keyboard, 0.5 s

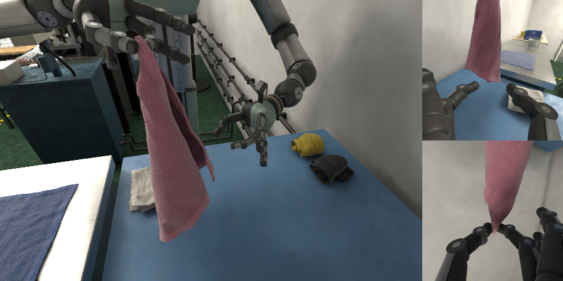R -104 77 310, 59 21 -78, 77 16 62, 0, tips 0 -8 145, 23 78 145, 0 10 147, -23 78 145. L 34 319 413, -76 17 -62, -63 3 78, 45, tips 0 32 145, 23 -98 133, 0 -31 147, -23 -102 129. Base. Camera 1378, -1 62 78, 100 2 0

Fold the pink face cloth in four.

L> x1
